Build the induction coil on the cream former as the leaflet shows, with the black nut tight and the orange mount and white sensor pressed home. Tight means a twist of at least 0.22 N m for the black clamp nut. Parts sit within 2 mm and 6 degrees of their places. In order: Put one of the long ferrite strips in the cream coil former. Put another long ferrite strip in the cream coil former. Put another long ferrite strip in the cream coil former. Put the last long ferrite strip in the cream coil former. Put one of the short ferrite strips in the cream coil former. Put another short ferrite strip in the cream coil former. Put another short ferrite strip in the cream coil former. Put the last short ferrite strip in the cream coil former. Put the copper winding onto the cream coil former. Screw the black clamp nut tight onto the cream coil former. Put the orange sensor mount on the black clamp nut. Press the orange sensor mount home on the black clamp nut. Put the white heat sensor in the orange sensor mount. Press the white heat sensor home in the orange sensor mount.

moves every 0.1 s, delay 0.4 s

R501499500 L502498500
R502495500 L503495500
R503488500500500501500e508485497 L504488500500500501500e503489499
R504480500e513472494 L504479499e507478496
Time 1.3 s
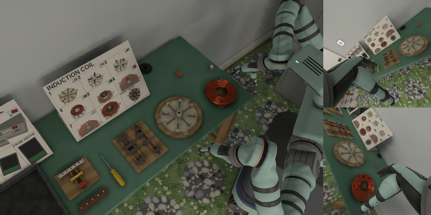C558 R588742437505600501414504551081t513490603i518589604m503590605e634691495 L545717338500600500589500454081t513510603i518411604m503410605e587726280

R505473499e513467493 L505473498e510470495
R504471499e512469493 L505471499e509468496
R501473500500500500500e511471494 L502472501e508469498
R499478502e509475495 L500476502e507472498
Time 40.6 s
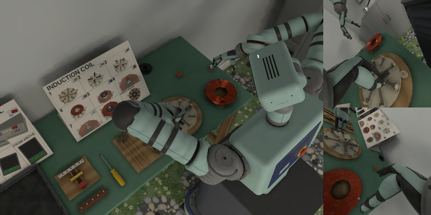C558 R575762471500600500403500526081t513490603i520589604m505590605e665688469 L523785413500600500435500424005t513473604i513449605m506463558e477684360

hold
hold
hold
hold
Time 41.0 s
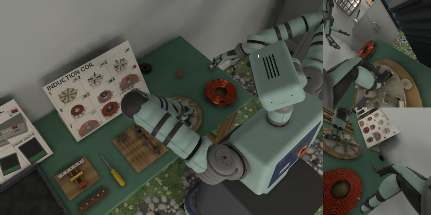C558 R575762471500600500403500526081t513490603i520589604m505590605e665688469 L529789416500600500423500436005t513473604i513449605m506463558e481687369

hold
hold
hold
L499498498
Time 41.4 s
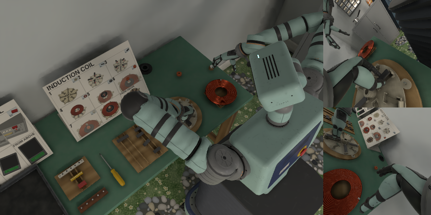C558 R575762471500600500403500526081t513490603i520589604m505590605e665688469 L529789416500600500423500436005t514473604i513449605m506463558e481688369

hold
Lt499496499
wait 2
L501502499500502500500
L501506499500504500500
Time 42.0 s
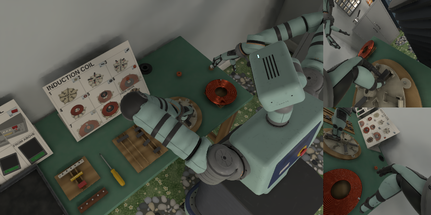C558 R575762471500600500403500526081t513490603i520589604m505590605e665688469 L529789416500600500424500436005t514473604i513449605m506463558e481688369

L502506499
L502504498
L500502498
L498500497
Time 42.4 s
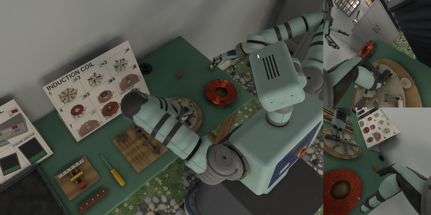C558 R575762471500600500403500526081t513490603i520589604m505590605e665688469 L529790416500600500422500437005t513473604i513449605m506463558e481688369

L499500498
L500500500
hold
hold
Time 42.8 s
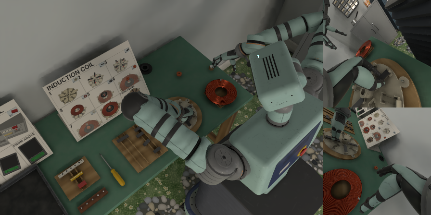C558 R575762471500600500403500526081t513490603i520589604m505590605e665688469 L529793415500600500421500438005t513473604i513449605m506463558e481690370

hold
Lt500498499i500502499
Lt499500500i500501500
Lt500501500i500499500
Lt500502500i500498500
Lt500502500i500497500
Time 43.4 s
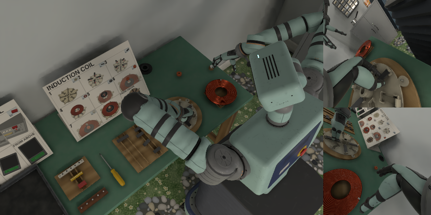C558 R575762471500600500403500526081t513490603i520589604m505590605e665688469 L529793416500600500421500438005t513473604i513449605m506463558e481691370

Lt500503500i500496500
Lt500504500i500494500m500500502
Lt500504500m500501503
Li499497500
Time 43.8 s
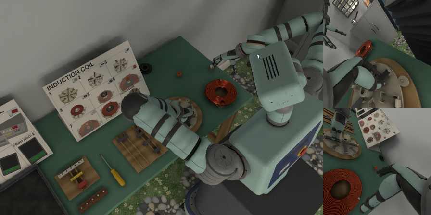C558 R575762471500600500403500526081t513490603i520589604m505590605e665688469 L529793416500600500421500438007t513475605i513448605m506463558e481691370

Lm500500503
L500492499
L499481499
L489477495500493500500
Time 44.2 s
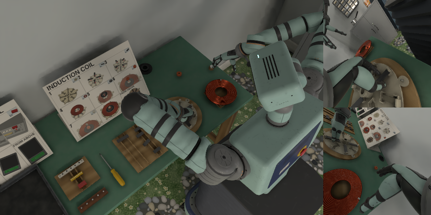C558 R575762471500600500403500526081t513490603i520589604m505590605e665688469 L529793416500600500421500438013t513478604i513443605m506464559e481691370

L471482489500482500500
L456490484500473500500
L448496482500469500500
L446498481500467500500e482507451
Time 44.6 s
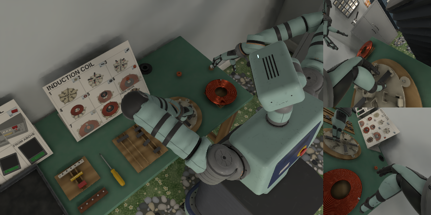C558 R575762471500600500403500526081t513490603i520589604m505590605e665688469 L528788416500600500422500437015t513480604i513442605m506464562e480685367

L446499481500466501500
L446499482500466501500
L446499482500466501500
L446499482500466501500
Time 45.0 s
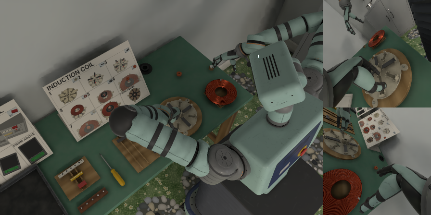C558 R575762471500600500403500526081t513490603i520589604m505590605e665688469 L509784409501600500455500411015t513480604i513442605m506464562e471686345

L445499482500466501500
L448500483500467500500e500504481
L452502484500469500500e500503489
L462506487500476501500e499506497
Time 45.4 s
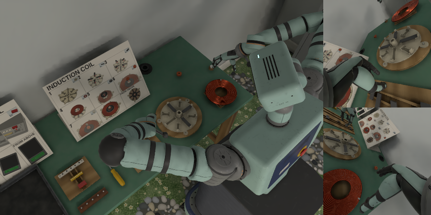C558 R575762471500600500403500526081t513490603i520589604m505590605e665688469 L485784401500600500506500400015t513480604i513442605m506464562e468689326

L477511493500485501500
L488509497500493501500
L496503499
L501500499500499501500
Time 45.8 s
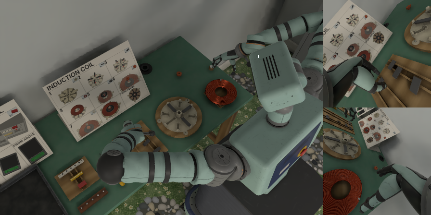C558 R574762471500600500403500526081t513490603i520589604m505590605e665688469 L465785394501600500547500412015t513480604i513442605m506464562e468690320

hold
L501498500
hold
hold
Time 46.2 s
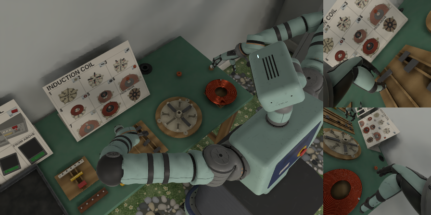C558 R574762471500600500403500526081t513490603i520589604m505590605e665688469 L458789392500600500559500419015t513480604i513442605m506464562e468693320

hold
hold
hold
L502498500
hold
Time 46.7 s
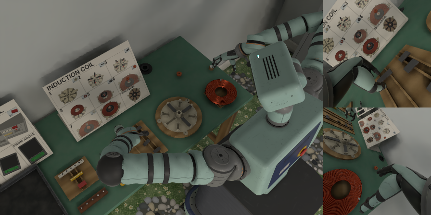C558 R574762471500600500403500526081t513490603i520589604m505590605e665688469 L458789392500600500560500420015t513480604i513442605m506464562e468693320

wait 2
L498504504500502500500t500498500i500503500
L496510508499503500500t500495499i500505499m500500499
L496511506500502500500t500498500i500502500m500500501
L498510502500501500500t500496499i501504499m500500499
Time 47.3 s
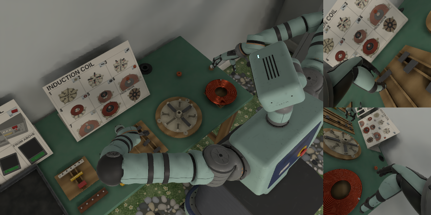C558 R575762471500600500403500526081t513490603i520589604m505590605e665688469 L458789392500600500560500420015t513480604i513442605m506464562e468693320

L500505500t500500501i500501500m500500501
Li500499500
hold
Lt500501500
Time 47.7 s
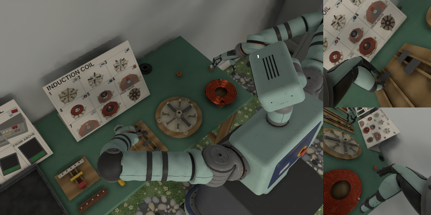C558 R574762471500600500403500526081t513490603i520589604m505590605e665688469 L456794395500600499557499418010t513477604i513445605m506464562e467696324

Lt500496499i500502500
Lt500495499i500504500
hold
Lt500499500
Lt500497499i500503499m500500499
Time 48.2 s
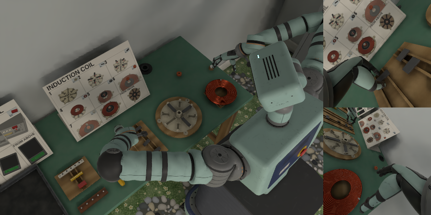C558 R575762471500600500403500526081t513490603i520589604m505590605e665688469 L457794395500600499557500418011t513477605i513444605m506464562e467697324

Lm500500498
Lt500496499m500500497
hold
L501497499m500500497
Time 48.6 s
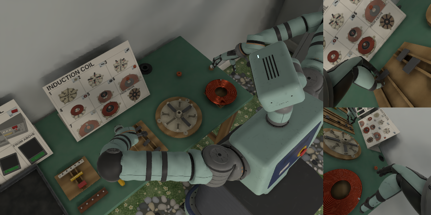C558 R575762471500600500403500526081t513490603i520589604m505590605e665688469 L457794395500600499557500418006t513473604i513447605m506464562e467697324

L502486500
L506476502t500498500
L519475507
L534480512500499500500e501490512
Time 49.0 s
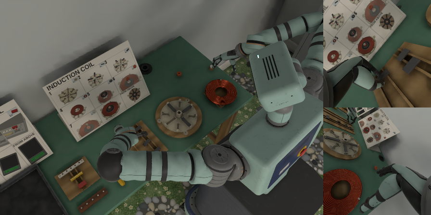C558 R574762471500600500403500526081t513490603i520589604m505590605e665688469 L457794395500600499557500418004t513472604i513447605m506464560e467697324

L544488517500498500500e500496522
L550494520500497500500e500502533
L552497521500497500500e501504539
L552499520500498500500e504507544
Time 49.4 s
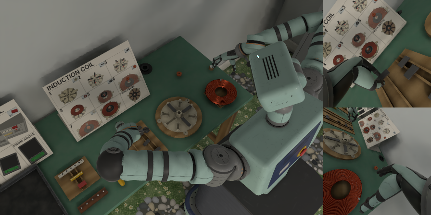C558 R575762471500600500403500526081t513490603i520589604m505590605e665688469 L462786397500600500557500418005t513472604i513447605m506464558e468691325

L552500520500498499500e508508548
L551500520500498499500
L547502517500498500500
L540506514
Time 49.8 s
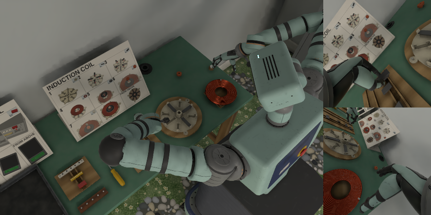C558 R575762471500600500403500526081t513490603i520589604m505590605e665688469 L481784405500600500560500420005t513472604i513448605m506464558e468692336

L527510510500499500500
L515512505
L506508501
hold
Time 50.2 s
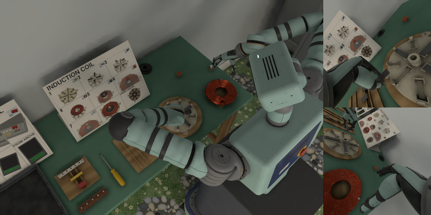C558 R575762471500600500403500526081t513490603i520589604m505590605e665688469 L505785415500600500563500422005t513472604i513448605m506464558e474697361

L500499499
Lt501497499
hold
hold
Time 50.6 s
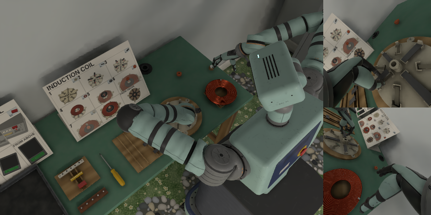C558 R575762471500600500403500526081t513490603i520589604m505590605e665688469 L511789417500600499564500423005t513472604i513448605m506464558e476701366

hold
hold
hold
L500499498
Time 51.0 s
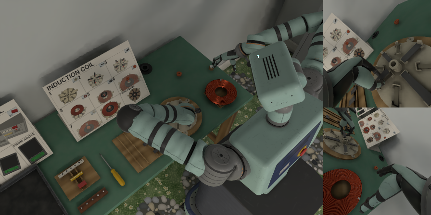C558 R575762471500600500403500526081t513490603i520589604m505590605e665688469 L511790418500600499564500423004t513472604i513447605m506464558e476702366

L499499498
hold
hold
hold
L501501499
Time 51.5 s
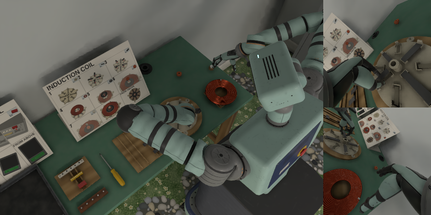C558 R575762471500600500403500526081t513490603i520589604m505590605e665688469 L511790417500600500564500423004t513472604i513447605m506464558e476702366

L502504498501502500500
L501504497e501503501
L500504497
L499502500
L498501501
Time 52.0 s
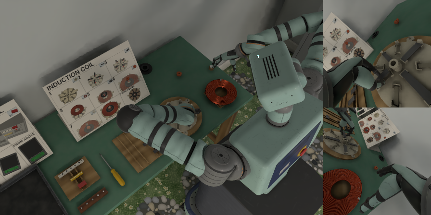C558 R575762471500600500403500526081t513490603i520589604m505590605e665688469 L511790417500600500563500423004t513472604i513447605m506464558e476702366

L500500500
Lt499497499
L501499498
hold
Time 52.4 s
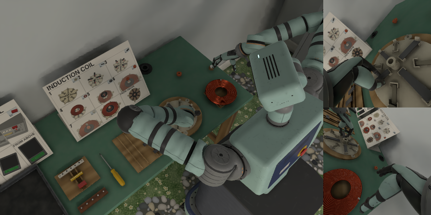C558 R575762471500600500403500526081t513490603i520589604m505590605e665688469 L511792417500600500562500422004t514472604i513448605m506464558e476703366

hold
hold
L499499500
hold
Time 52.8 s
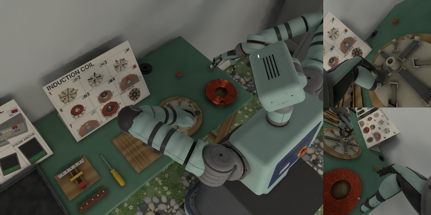C558 R575762471500600500403500526081t513490603i520589604m505590605e665688469 L511793417500600500562500422004t513472604i513447605m506464558e476704366

hold
L500499498
L501499497
L502499497
L501499498
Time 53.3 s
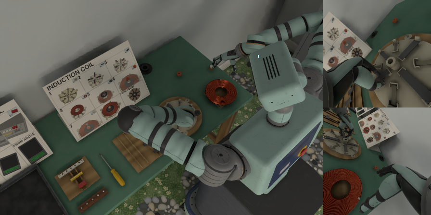C558 R575762471500600500403500526081t513490603i520589604m505590605e665688469 L511793417500600500562500422004t513472604i513448605m506464558e476704366

L499499500
hold
hold
hold
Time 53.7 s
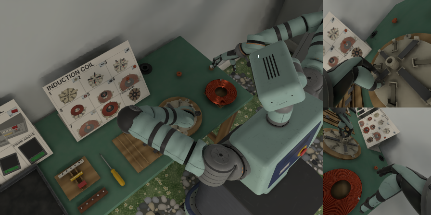C558 R575762471500600500403500526081t513490603i520589604m505590605e665688469 L511793417500600500562500422004t513472604i513447605m506464558e476704366

Lt500499500i500502500
Lt500499500i500499500
Lt500501500
Lt500502500i500498500
Lt500503500i500497500
Lt500503500i500496500
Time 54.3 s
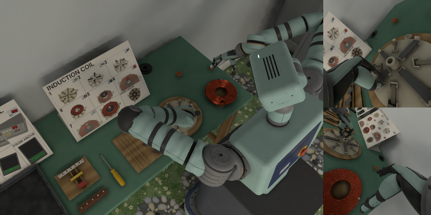C558 R575762471500600500403500526081t513490603i520589604m505590605e665688469 L511793417500600500562500422005t513472604i513448605m506464558e476704366

Li500496500
hold
Lt500501500i500499500
hold
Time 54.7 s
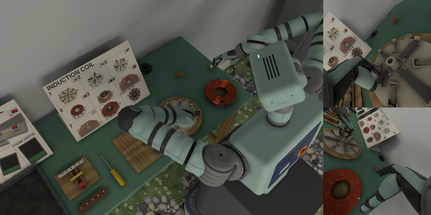C558 R575762471500600500403500526081t513490603i520589604m505590605e665688469 L511793417500600500562500422009t513475604i513445605m506464558e476704366

L500495499
L500490499
L501489498t500502500m500500502
Lt500503500m500500503
L500498499m500500504
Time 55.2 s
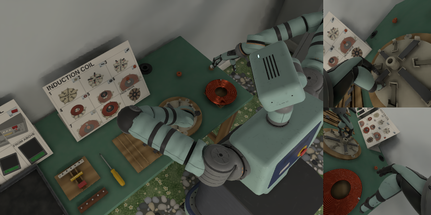C558 R575762471500600500403500526081t513490603i520589604m505590605e665688469 L511793417500600500562500422011t513476604i513442605m506464558e476703366

Lm500500502
Li500499500m499500502
R500495499 L501495499e497506494
R500487498e503500500 L501487499e492516480
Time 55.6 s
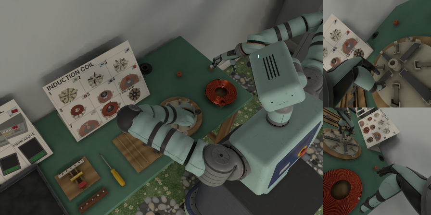C558 R575762471500600500403500526081t513490603i520589604m505590605e665688469 L511790417500600500562500422012t512478604i513442605m506464559e476702365

R500479498501500500500e506499499 L500480499e492520470
R501475497e505494498 L500475498501500500500e496519469
R501475498e504493498 L500475498e500518471
R500479499e502494499 L499480499e504519474
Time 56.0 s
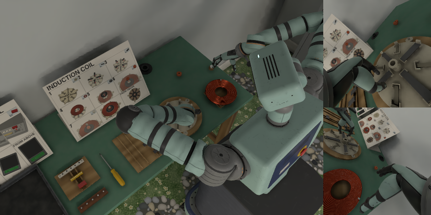C558 R575762472500600500403500526081t513490603i520589604m505590605e665688469 L511789417500600500562500422014t512479604i513442605m505464562e475703364

R499486500e500496500 L499487499e508521477
Re500503501 L500495499500500500500e509526480
R500499500500500500500 L500500499e506521489
hold
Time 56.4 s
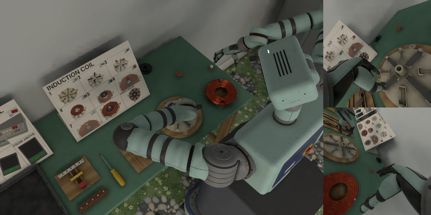C558 R575750471500600501403500526081t513490603i520589604m505590605e668685467 L511778417500600500562500422014t512479604i513441605m505464562e474712349

hold
R500498499500500500500
L500498497t500499500
L498500489
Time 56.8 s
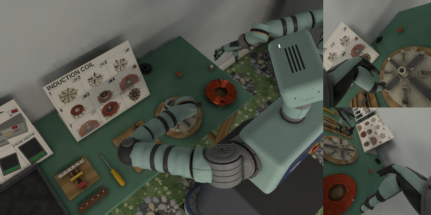C558 R575749471500600500403500526081t513490603i520589604m505590605e669686468 L511776417500600500562500422014t512479604i513441605m505464562e476720343

L493503478500499500500t501497500i500503500m500500498
L488505465t500498500m500499500
L485507455500499500500t500498500i500502500
L484509450t500500501i499500500m500500501
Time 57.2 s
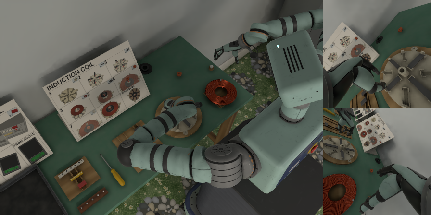C558 R575749471500600500403500526081t513490603i520589604m505590605e669686468 L511776416500600500562500422014t512479604i513441605m505464562e476719342

L483510450500499500500t500499500i500501500e496486451
L484511454t500497499i500503499m500500498e499485455
R501498499 L487513459500499500500t500499500i500500501m501500500e502488461
L491514471t500497500i500502500m500500499
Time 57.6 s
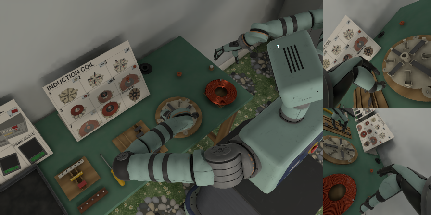C558 R575749472500600500403500526081t513490603i520589604m505590605e669686468 L506779403500600500563500423011t513477604i513444605m505463562e473718329

L494513484500499500500t500498500m500500498
L498509492t500502500i499500500m500500501
L500502497i500499500
hold
